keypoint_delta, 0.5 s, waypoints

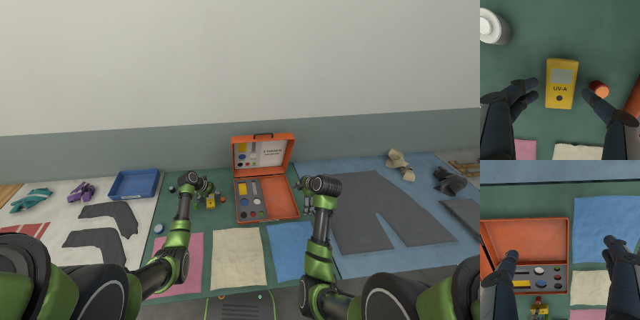R 299 716 383, 0 100 0, 17 0 -99, 126, tips 0 -75 146, 12 74 147, -12 74 147. L -178 852 459, -1 100 6, 99 0 16, 65, tips 0 42 145, 12 -41 146, -12 -41 146. Base. Camera 900, 0 74 67, 100 0 0

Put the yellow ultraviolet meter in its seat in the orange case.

R500500500500500500500500500 L499522500504500504495499502t500500500i500500500m500500500 B500500500
